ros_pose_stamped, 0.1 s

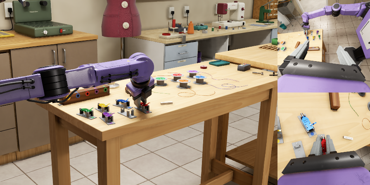R 771 -191 31, 39 46 -80, 92 -11 38, 19. L 452 185 371, 10 -81 -58, -94 10 -31, 94. Camera -115 -1246 486, 61 73 -29, 77 -64 1
right_pose: {position: {x: 0.7712, y: -0.1908, z: 0.0308}, orientation: {x: -0.674, y: -0.666, z: -0.317, w: 0.028}}
right_gripper: {position: 0.0191}
left_pose: {position: {x: 0.4517, y: 0.1853, z: 0.3708}, orientation: {x: 0.540, y: -0.705, z: 0.397, w: 0.231}}
left_gripper: {position: 0.0940}

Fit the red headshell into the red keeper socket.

right_pose: {position: {x: 0.7713, y: -0.1908, z: 0.0396}, orientation: {x: -0.674, y: -0.666, z: -0.317, w: 0.028}}
right_gripper: {position: 0.0179}
left_pose: {position: {x: 0.4517, y: 0.1851, z: 0.3709}, orientation: {x: 0.540, y: -0.705, z: 0.397, w: 0.231}}
